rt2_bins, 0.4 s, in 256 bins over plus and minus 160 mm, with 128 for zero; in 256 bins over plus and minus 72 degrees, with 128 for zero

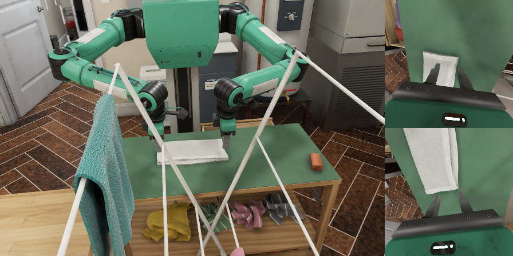R 603 -132 926, -21 -1 -98, 98 -2 -21, 45. L 613 100 924, -21 0 -98, 98 -5 -21, 45. Base. Camera 1498 -81 1531, -85 7 -53, 10 99 -4

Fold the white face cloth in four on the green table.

0 127 127 129 128 128 128 138 128 128 128 128 128 127 150 128 128 128
